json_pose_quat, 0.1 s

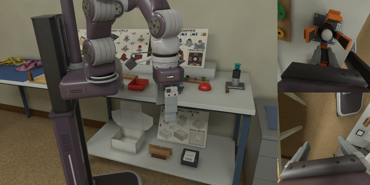R 238 -500 280, 0 0 -100, 0 100 0, 94. L 452 293 121, 0 0 -100, -49 -87 0, 23. Base. Camera 102 -1018 557, 11 91 -39, 99 -14 -5
{"right": {"position": [0.238, -0.500, 0.280], "rotation": [0.001, 0.000, -1.000, -0.001], "gripper": 0.094}, "left": {"position": [0.452, 0.293, 0.121], "rotation": [0.002, -0.967, 0.253, 0.000], "gripper": 0.023}, "base": [0.000, 0.000, 0.000]}

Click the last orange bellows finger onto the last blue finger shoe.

{"right": {"position": [0.237, -0.500, 0.280]}, "left": {"position": [0.452, 0.294, 0.115], "rotation": [0.002, -0.967, 0.254, -0.001], "gripper": 0.000}}
